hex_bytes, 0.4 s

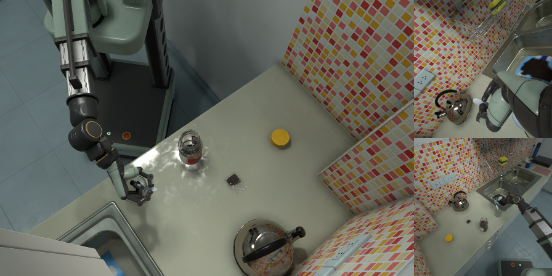R -116 928 207, 93 37 -7, -19 30 -93, 0, tips 18 34 106, 19 55 108, 6 44 68, -10 41 60. Camera 2004, 3 93 36, 100 -3 0

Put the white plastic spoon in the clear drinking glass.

5DD8667FD79A8A0786FEC800800800800800800800800800800800800
